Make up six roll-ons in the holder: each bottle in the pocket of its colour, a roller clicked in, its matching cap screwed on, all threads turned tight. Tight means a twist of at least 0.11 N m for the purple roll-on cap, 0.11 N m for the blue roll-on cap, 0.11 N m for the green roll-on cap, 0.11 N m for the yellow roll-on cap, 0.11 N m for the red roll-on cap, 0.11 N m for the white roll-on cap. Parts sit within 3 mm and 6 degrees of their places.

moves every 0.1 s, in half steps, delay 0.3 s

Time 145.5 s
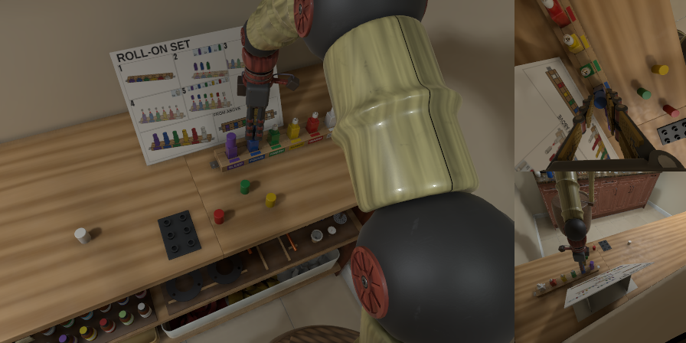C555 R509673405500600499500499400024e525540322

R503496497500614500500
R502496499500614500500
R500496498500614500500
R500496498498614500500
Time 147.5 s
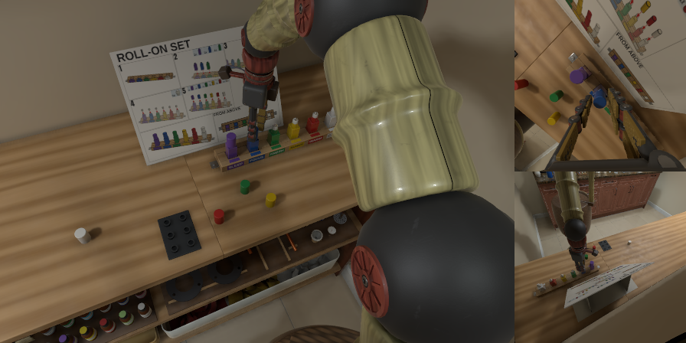C555 R509674405500600499524501597035e525540323

R501496496502386500500
R501496496500386500500
R501496496500386500500
R502496499502386500500
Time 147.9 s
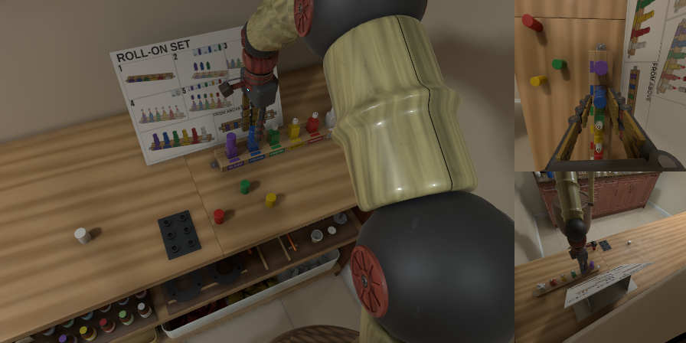C555 R509674405500600499445501583035e525540323

R502496499502386500500
R501496496500386500500
R501496496500386500500
R500496498502386500500
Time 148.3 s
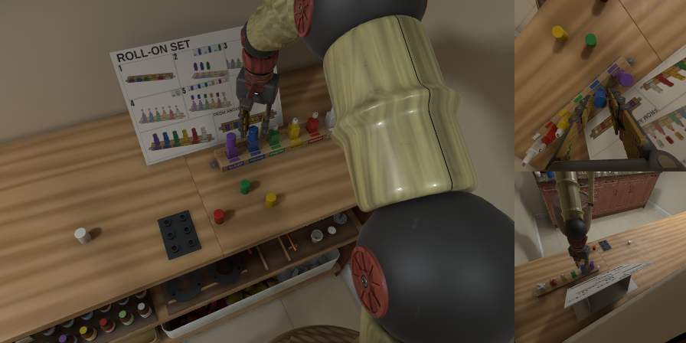C555 R509674405500600499401500516035e525539322

R500496498502386500500
R501496496502386500500
R501496496500388500500
R503496497500388500500
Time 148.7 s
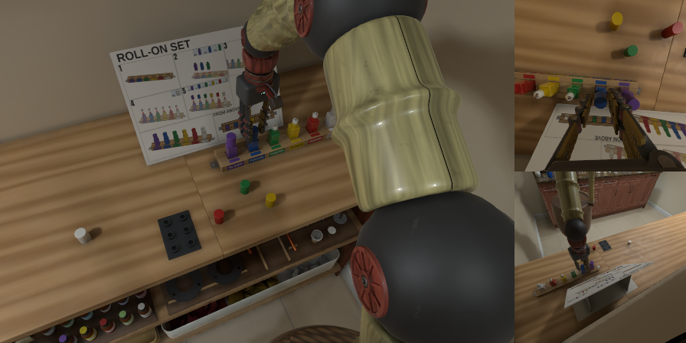C555 R509674405500600499421500439035e525540323

R500496498502386500500
R500496498502386500500
R500496498502386500500
R501496496500386500500
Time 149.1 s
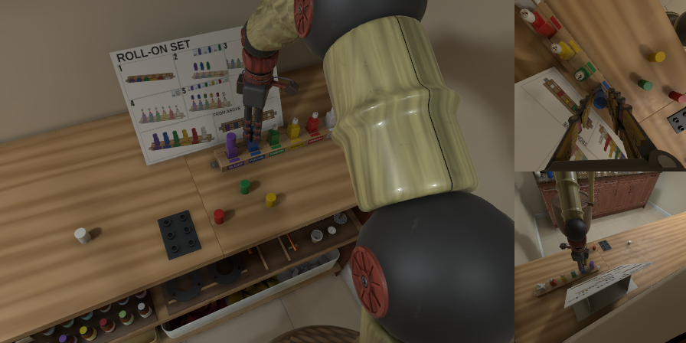C555 R509674405500600499489499401035e525540323

R503496497502388500479
R502496499502398500500
R500496498502414500500
R501496496500448500500
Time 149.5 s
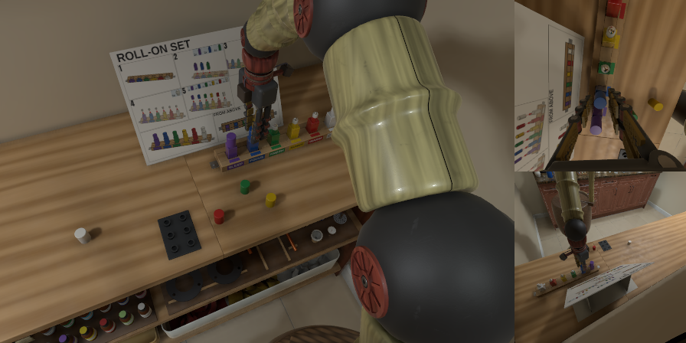C555 R509674405500600499565499424035e525540323

R501496496500486500500
R501496496500530500500
R500496498500566500500
R501496496500594500500
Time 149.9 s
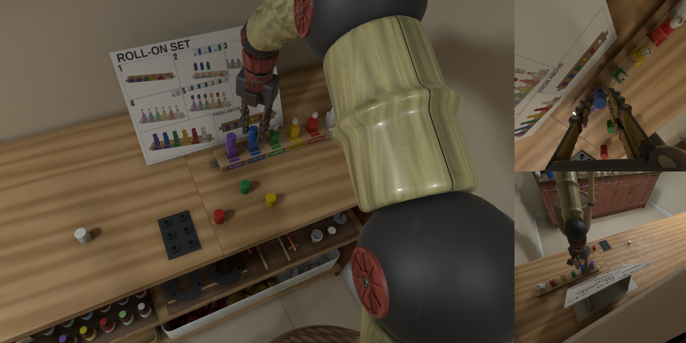C555 R509674405500600499594500465031e525540322

R501498496500608500500
R501498496500612500500
R502496499500614500500
R502496499498614500500
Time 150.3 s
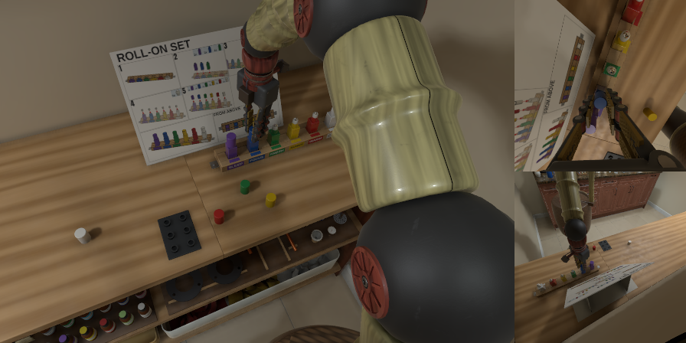C555 R509674405500600499565499424024e525540322

R502498499498614500500
R501498496500614500500
R501498496500614500500
R501498496500614500500
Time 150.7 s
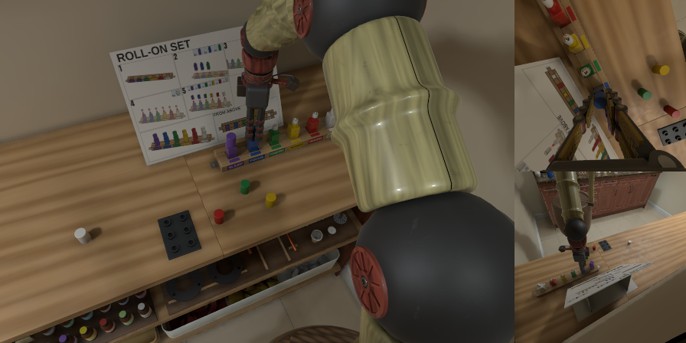C555 R509674405500600499490499401023e525540323

R500498498500614500500
R500498498500614500500
R502498499500614500500
R502498499500614500500
